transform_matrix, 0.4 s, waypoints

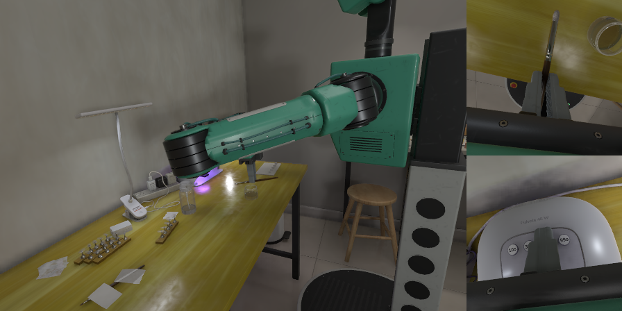R 869 15 870, 71 5 -70, 7 -100 1, 0. L 402 194 881, -6 -1 -100, 24 -97 0, 7. Base. Camera -62 921 1234, 57 -77 -29, -81 -58 -7
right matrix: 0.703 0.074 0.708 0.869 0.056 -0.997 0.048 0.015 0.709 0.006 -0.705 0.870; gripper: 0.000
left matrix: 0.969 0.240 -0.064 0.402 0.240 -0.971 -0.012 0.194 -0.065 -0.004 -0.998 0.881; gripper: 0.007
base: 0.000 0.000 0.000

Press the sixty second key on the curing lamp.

right matrix: 0.703 0.111 0.702 0.850 0.081 -0.994 0.076 0.008 0.707 0.003 -0.708 0.890; gripper: 0.040
left matrix: 0.969 0.240 -0.064 0.403 0.240 -0.971 -0.012 0.194 -0.065 -0.004 -0.998 0.881; gripper: 0.000
